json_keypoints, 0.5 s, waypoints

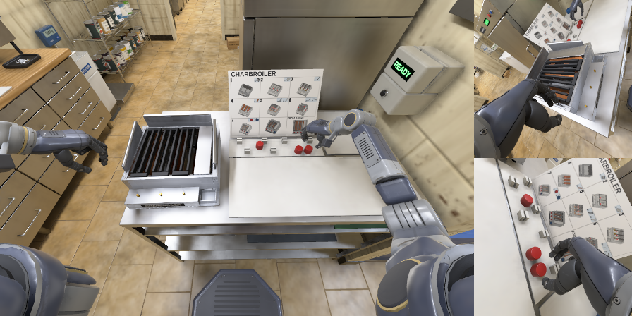R 644 -325 72, 14 -16 -98, 77 64 0, 46, tips 15 17 124, 23 77 125, 6 77 125, -10 41 66, -21 39 60. L 404 401 238, 0 -1 -100, -76 65 0, 25, tips 15 -27 125, 24 -66 126, 7 -67 125, -10 -40 66, -21 -39 60. Base. Head 0 52. Camera 109 1 647, 61 0 -79, 0 -100 0
{"right": {"points": [627.5, -305.8, 189.4, 618.5, -346.2, 72.1, 668.9, -304.0, 72.1], "thumb": [15.3, 16.6, 124.2], "index": [23.3, 77.0, 125.3], "middle": [5.9, 77.4, 124.7], "ring": [-9.6, 40.6, 66.0], "little": [-21.1, 38.8, 59.7]}, "left": {"points": [404.0, 401.7, 357.7, 386.9, 415.1, 237.6, 420.8, 386.2, 237.8], "thumb": [15.0, -27.0, 124.7], "index": [23.9, -66.2, 125.7], "middle": [6.8, -66.8, 125.4], "ring": [-9.9, -40.1, 65.9], "little": [-21.5, -39.0, 59.8]}, "base": [0.0, 0.0, 0.000], "head": [0.000, 0.908]}

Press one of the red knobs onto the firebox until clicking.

{"right": {"points": [626.4, -305.8, 147.3, 617.2, -346.3, 29.9, 667.9, -303.8, 30.0], "thumb": [15.4, 16.2, 124.2], "index": [23.3, 77.2, 125.3], "middle": [5.9, 77.6, 124.8], "ring": [-9.6, 40.7, 66.0], "little": [-20.9, 39.2, 59.5]}, "left": {"points": [404.1, 401.7, 357.7, 386.8, 415.3, 237.6, 421.0, 386.0, 237.8], "index": [23.8, -66.3, 125.7], "middle": [6.8, -66.9, 125.4], "little": [-21.6, -39.1, 59.4]}, "base": [0.0, -0.1, 0.000]}
